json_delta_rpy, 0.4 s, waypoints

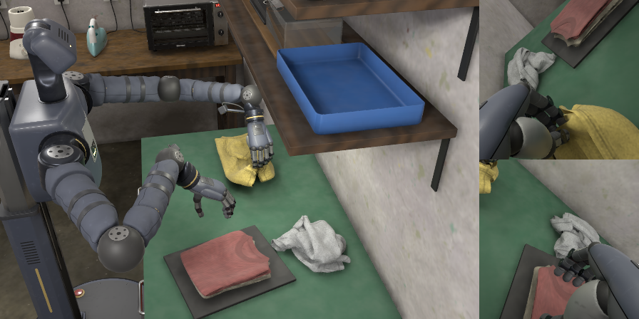R 438 -229 943, 0 -1 -100, 100 1 0, 52, tips 15 13 125, 21 81 125, 4 81 125, -13 81 121, -28 83 110. L 621 27 906, 0 0 -100, -1 100 0, 0, tips 16 -46 123, 21 -61 124, 4 -55 126, -13 -53 121, -28 -55 110. Base. Camera 297 -1311 1856, 16 81 -56, 98 -21 -2

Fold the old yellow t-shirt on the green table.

{"right": {"thumb": {"thumb_x": 0.1, "thumb_y": 0.5, "thumb_z": 0.0}, "index": {"index_x": 0.0, "index_y": -0.2, "index_z": 0.0}, "middle": {"middle_x": -0.5, "middle_y": 0.0, "middle_z": 0.3}, "ring": {"ring_x": 0.0, "ring_y": 0.1, "ring_z": 0.0}, "little": {"little_x": 0.1, "little_y": 0.2, "little_z": 0.0}}, "left": {"position": {"x": 1.4, "y": 25.3, "z": 26.5}, "thumb": {"thumb_x": 2.9, "thumb_y": -24.7, "thumb_z": -13.2}, "index": {"index_x": -0.4, "index_y": 11.5, "index_z": -4.2}, "middle": {"middle_x": 0.7, "middle_y": 9.7, "middle_z": -4.5}, "ring": {"ring_x": 0.0, "ring_y": -0.1, "ring_z": 0.0}, "little": {"little_x": 0.0, "little_y": -0.1, "little_z": 0.0}}, "base": {"forward": -0.1, "left": 0.0, "turn_left": 0.0}}
